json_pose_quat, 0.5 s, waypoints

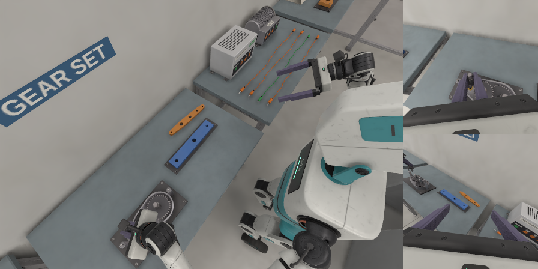R 330 -273 363, 80 27 -54, 37 -92 8, 128. L 598 479 183, 63 22 -75, 33 -94 0, 17. Base. Camera 339 367 922, 25 -43 -87, -87 -49 -1
{"right": {"position": [0.330, -0.273, 0.363], "rotation": [0.056, -0.856, -0.187, -0.478], "gripper": 0.128}, "left": {"position": [0.598, 0.479, 0.183], "rotation": [0.059, -0.922, -0.157, -0.350], "gripper": 0.017}, "base": [0.000, 0.000, 0.000]}

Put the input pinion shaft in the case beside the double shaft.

{"left": {"position": [0.597, 0.495, 0.123], "rotation": [0.069, -0.917, -0.175, -0.352], "gripper": 0.000}}
